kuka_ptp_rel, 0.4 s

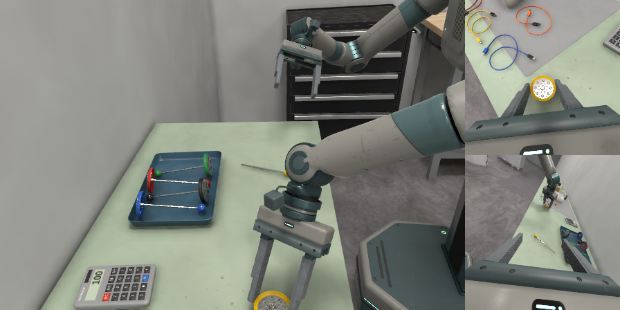R joints 39 21 -40 111 -101 66 -51, 552 85 188, 5 90 -43, 94 11 33, 105. L joints 93 74 -124 91 -127 59 101, 561 719 32, 23 48 -85, 90 -43 0, 66. Torso joints 774. Camera 508 1147 609, 20 -83 -52, -98 -19 -7

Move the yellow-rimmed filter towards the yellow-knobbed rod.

R: PTP_REL {A1 0.00, A2 -0.02, A3 -0.01, A4 -0.13, A5 0.04, A6 -0.01, A7 -0.10}
L: PTP_REL {A1 0.92, A2 1.30, A3 2.20, A4 13.78, A5 -4.20, A6 6.84, A7 3.23}
L: GRIP(56.0)
